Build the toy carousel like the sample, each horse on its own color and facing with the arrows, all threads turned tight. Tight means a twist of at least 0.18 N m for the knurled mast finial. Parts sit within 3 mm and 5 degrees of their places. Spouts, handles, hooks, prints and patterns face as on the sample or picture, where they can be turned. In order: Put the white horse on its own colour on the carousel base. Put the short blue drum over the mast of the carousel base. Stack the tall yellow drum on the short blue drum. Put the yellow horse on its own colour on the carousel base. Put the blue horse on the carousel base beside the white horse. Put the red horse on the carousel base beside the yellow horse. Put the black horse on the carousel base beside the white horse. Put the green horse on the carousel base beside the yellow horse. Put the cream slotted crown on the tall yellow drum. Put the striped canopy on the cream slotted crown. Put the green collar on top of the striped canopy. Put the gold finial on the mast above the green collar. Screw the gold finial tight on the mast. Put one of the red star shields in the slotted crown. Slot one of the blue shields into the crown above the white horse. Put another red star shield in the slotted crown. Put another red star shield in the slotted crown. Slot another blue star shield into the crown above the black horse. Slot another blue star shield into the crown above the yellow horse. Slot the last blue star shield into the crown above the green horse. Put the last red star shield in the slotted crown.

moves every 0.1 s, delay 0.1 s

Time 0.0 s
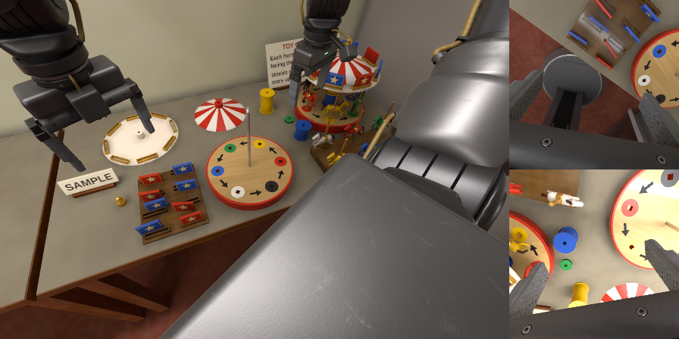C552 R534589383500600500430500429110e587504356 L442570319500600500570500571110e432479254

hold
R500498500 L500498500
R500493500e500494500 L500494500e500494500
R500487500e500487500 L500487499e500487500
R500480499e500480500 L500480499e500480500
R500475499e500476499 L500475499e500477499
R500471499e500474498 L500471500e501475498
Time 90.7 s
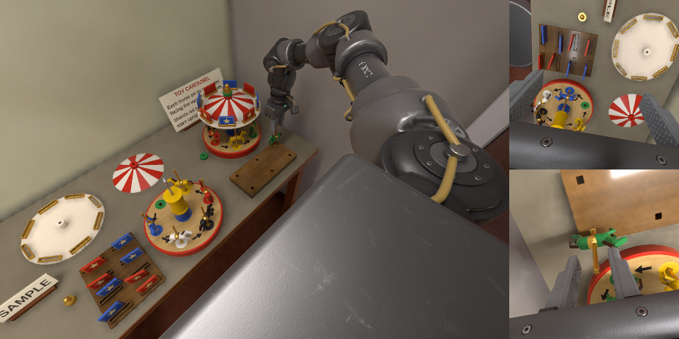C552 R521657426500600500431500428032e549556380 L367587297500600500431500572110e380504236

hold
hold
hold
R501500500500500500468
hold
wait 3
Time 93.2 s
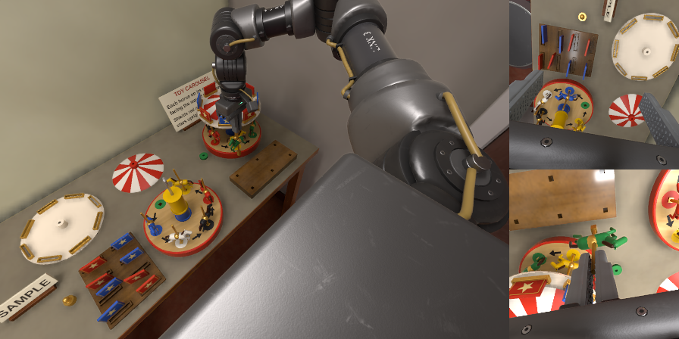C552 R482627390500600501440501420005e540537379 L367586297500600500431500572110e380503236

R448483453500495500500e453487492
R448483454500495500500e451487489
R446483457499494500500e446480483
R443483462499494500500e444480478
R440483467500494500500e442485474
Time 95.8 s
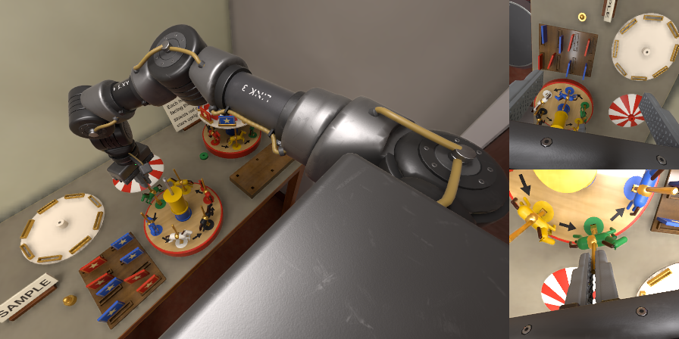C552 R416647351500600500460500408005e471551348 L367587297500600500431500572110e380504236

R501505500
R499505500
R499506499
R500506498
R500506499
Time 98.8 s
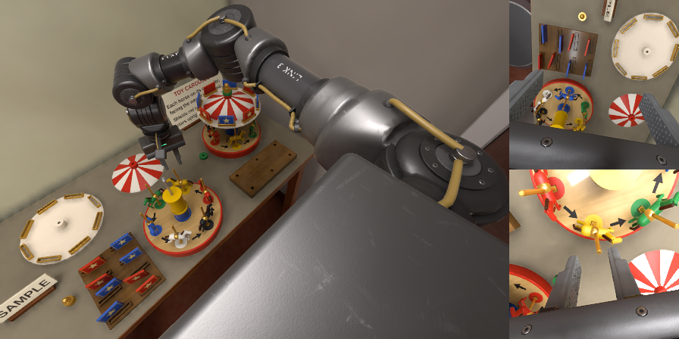C552 R435643366500600500415500447032e490549364 L367586297500600500431500572110e380503236

hold
hold
R500500500
hold
R499504499
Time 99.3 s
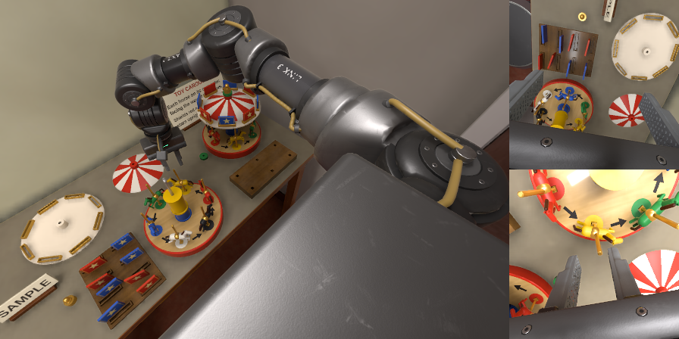C552 R435644366500600500415500447032e490549365 L367587297500600500431500572110e380504236

R500513499
R501521500
R501522501
R500518501
R500513500
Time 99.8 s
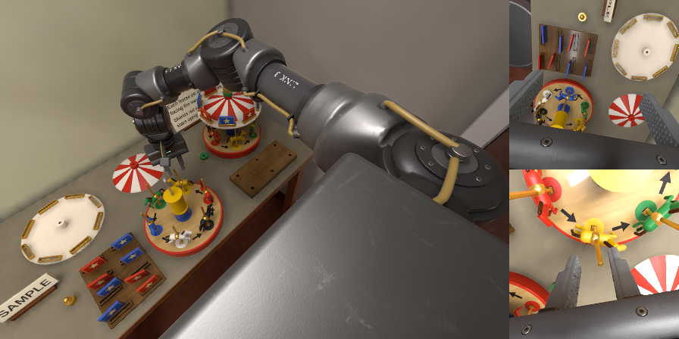C552 R435651366500600500415500447032e490554364 L367587297500600500431500572110e380504236

R500508499
hold
hold
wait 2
R500499500500500500468
hold
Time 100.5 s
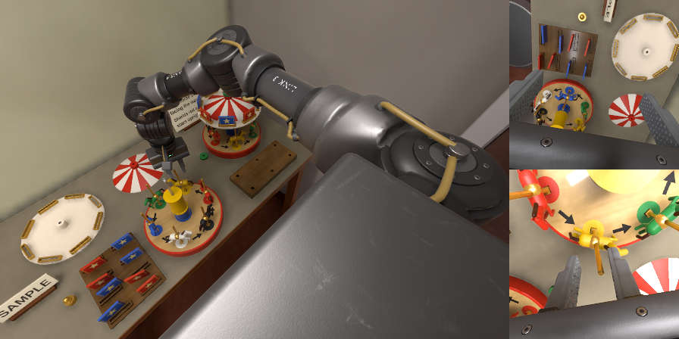C552 R435654366500600500415500447032e489557363 L367587297500600500431500572110e380504236

hold
hold
hold
hold
hold
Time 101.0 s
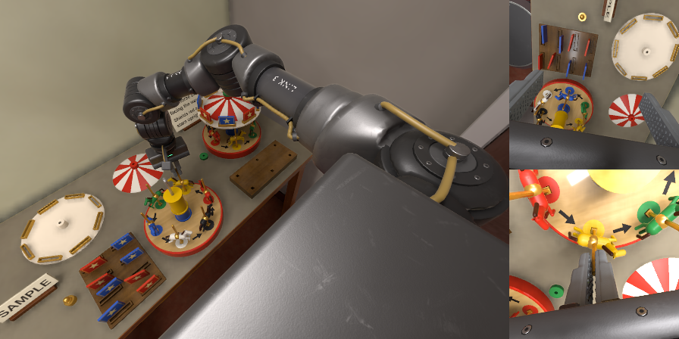C552 R435654366500600500415500447005e489556363 L367587297500600500431500572110e380504236

hold
R500494500
R500487500
R500480500
R501479500
hold
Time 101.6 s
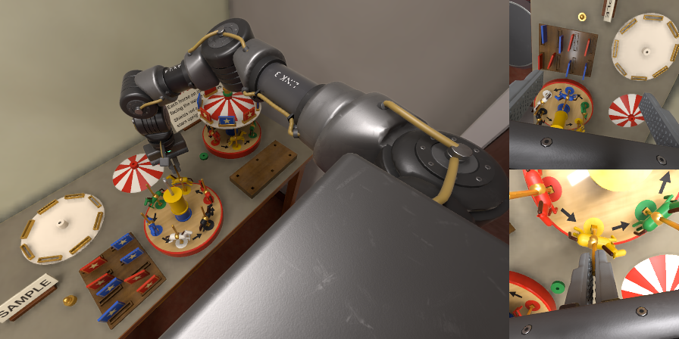C552 R435649366500600500415500447005e490554364 L367587297500600500431500572110e380504236

R501498500
hold
R500503500
hold
hold
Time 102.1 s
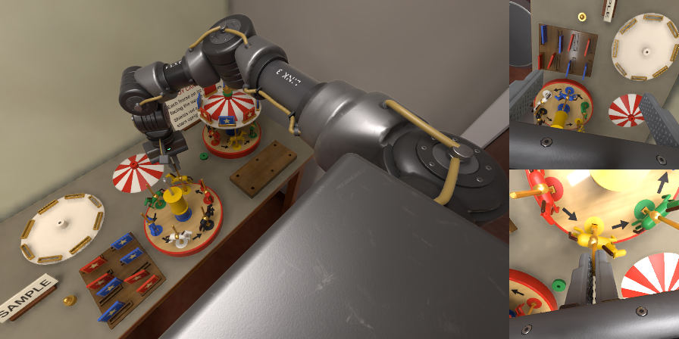C552 R435648366500600500415500447005e491553364 L367587297500600500431500572110e380504236

hold
hold
hold
R500500499501500501500
R500501498502499501500
R501503498
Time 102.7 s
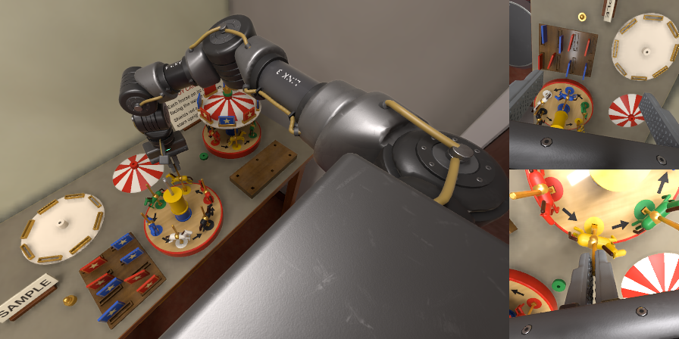C552 R435648366500600500415500447005e491553365 L367587297500600500431500572110e380504236

R501504499
R500505500
R499506500e498501498
R499506499
R499506499
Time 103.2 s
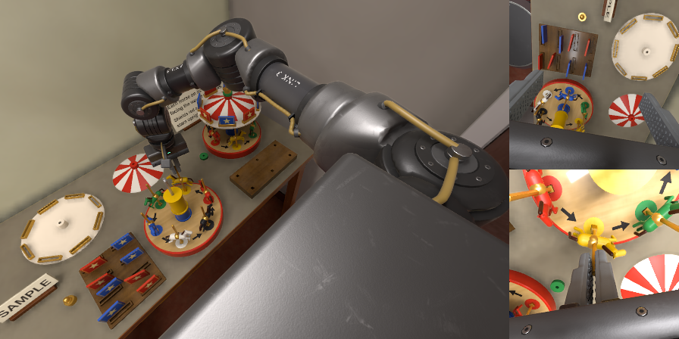C552 R435650366499600501416500446005e491554365 L367587297500600500431500572110e380504236

R499505499
R500505500
R500505500
R500505500
hold
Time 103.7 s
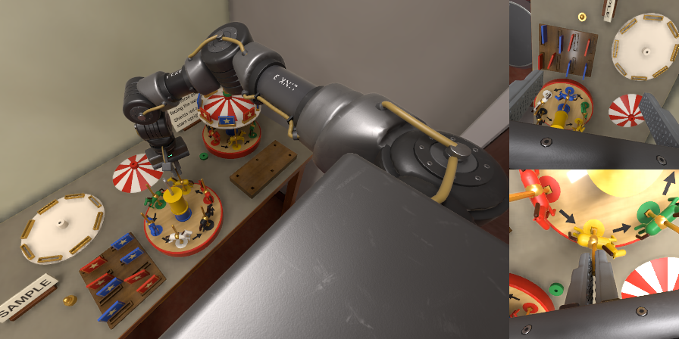C552 R435653366500600502416500446005e490556364 L367587297500600500431500572110e380504236

hold
hold
R499501500
hold
hold
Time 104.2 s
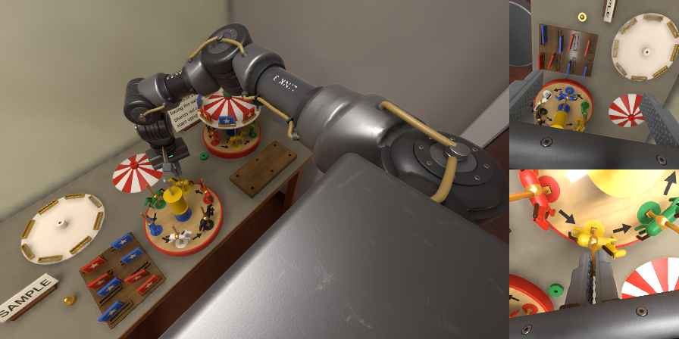C552 R435654366500600502415501447005e489556364 L367587297500600500431500572110e380504237

R499501500500500501527
hold
hold
hold
hold
hold
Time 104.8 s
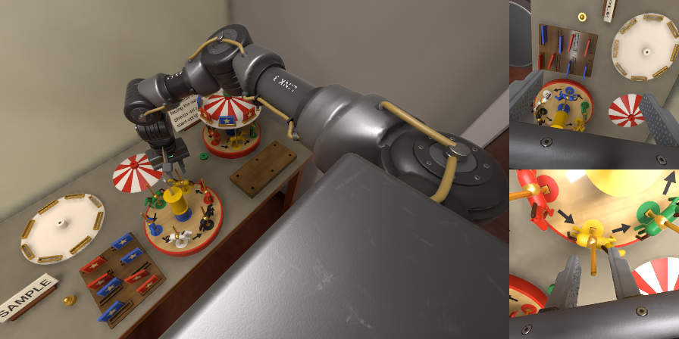C552 R435654366499600502416500447032e490556364 L367587297500600500431500572110e380504236

R501498499
R500490499
R500479500
R503466503500493500500
R508458506500483499500
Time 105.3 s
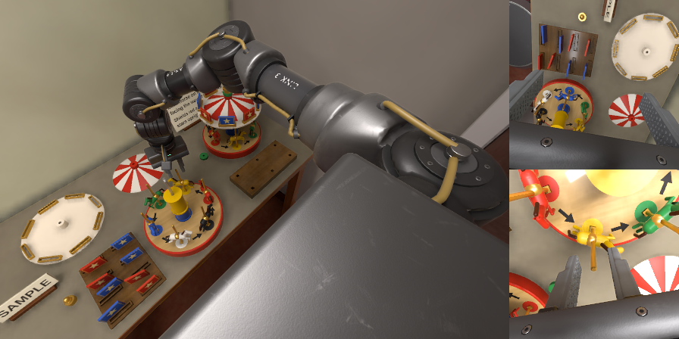C552 R435650366499600502415500447032e490554364 L367587297500600500431500572110e380504236

R512454511500467499500e515460508
R515455514499454499500e516457506
R518456517499446499500e519457505
R519458517499446499500e519460503
R518463515500456499500e516466501
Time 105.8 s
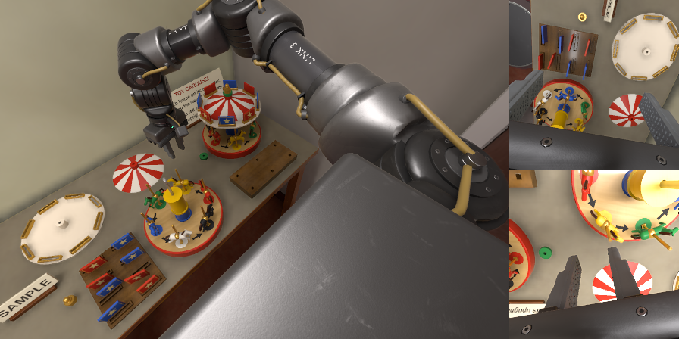C552 R440629371499600500458500409032e498536368 L367587297500600500431500572110e380504236

R514469513500470499500
R509480508500485499500
hold
R501499500
R500501500500500500500
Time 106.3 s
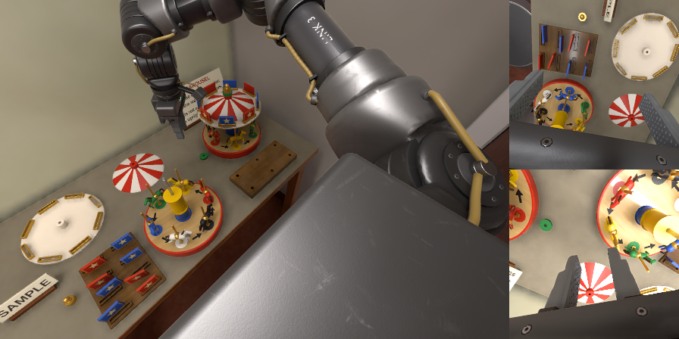C552 R446616376500600500503500400032e503525368 L367587297500600500431500572110e380504236

hold
B502500499
B509500496
B521500490
B534499483
